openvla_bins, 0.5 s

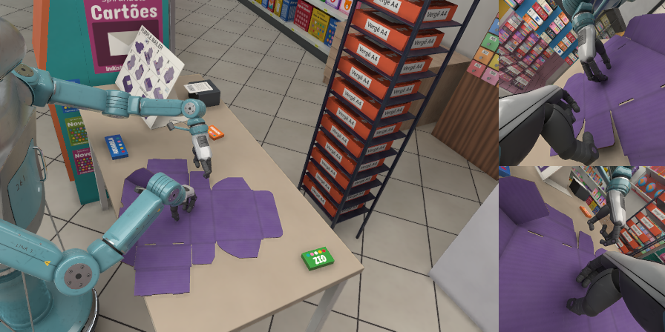R -214 147 1155, -13 76 64, 45 -53 72, 33, tips 15 21 125, 21 69 125, 4 69 125. L -166 24 1264, -8 81 58, -49 -54 69, 29, tips 16 -17 107, 16 -77 108, 6 -44 74. Base. Camera 897, 13 -76 -64

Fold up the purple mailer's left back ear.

128 128 128 128 128 128 47 128 131 128 128 128 128 128 128 129 122 134 161 126 129 127 76 128 128 128 128 128 128 128 128 128 128 128 128
